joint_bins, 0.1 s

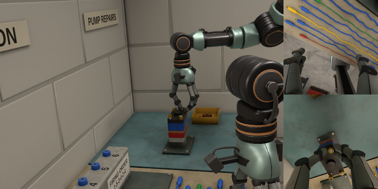R joints 7 36 83 36 -91 -138, 448 -470 140, 0 0 -100, -70 72 0, 16, tips 0 -18 146, 12 16 147, -12 16 146. L joints 24 0 77 0 -101 90, 545 237 163, 0 0 -100, 0 -100 0, 126, tips 0 75 145, 12 -74 147, -12 -74 147. Torso joints 897. Base. Camera 789 687 521, -15 -95 -26, -98 18 -8

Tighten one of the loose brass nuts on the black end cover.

128 128 128 128 128 126 10 128 128 128 128 128 128 128 128 128 128 128 128 128 128 128 255 128 128 128 128 128 128 128 128 128 128 128 128 128
